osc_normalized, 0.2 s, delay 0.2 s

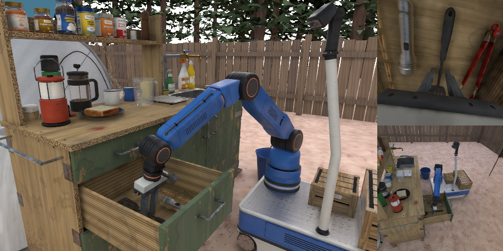R 551 815 17, 18 -1 -98, 0 100 -1, 36. Camera -41 1417 600, 54 -80 -27, -83 -56 1

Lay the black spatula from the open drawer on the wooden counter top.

[-0.010, 0.001, 0.064, 0.009, 0.009, 0.000, 0.99]
